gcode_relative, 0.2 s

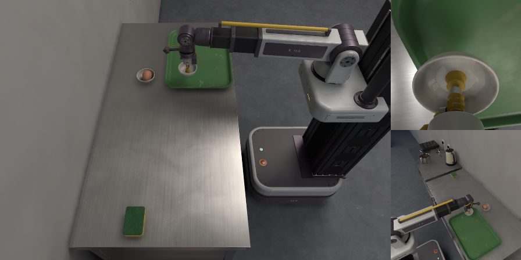R 665 -49 63, 0 0 -100, 0 -100 0, 0. Camera 617 907 990, 1 -56 -83, -100 0 -1

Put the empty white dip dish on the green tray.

G91 G1 X8.6 Y-46.9 Z0.3
